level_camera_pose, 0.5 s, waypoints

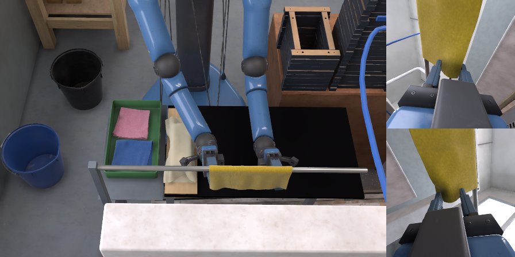R 81 1301 629, 8 -52 -85, -5 -86 51, 44. L 289 1307 624, 6 -53 -84, 4 85 -53, 44. Base. Camera 1542, 1 85 53, 100 -1 0
R520825407508448415495414551044 L572827406506447416504585447044 B500500500

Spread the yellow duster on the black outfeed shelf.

R520825407508448415495414551034 L572827406506447416504585447034
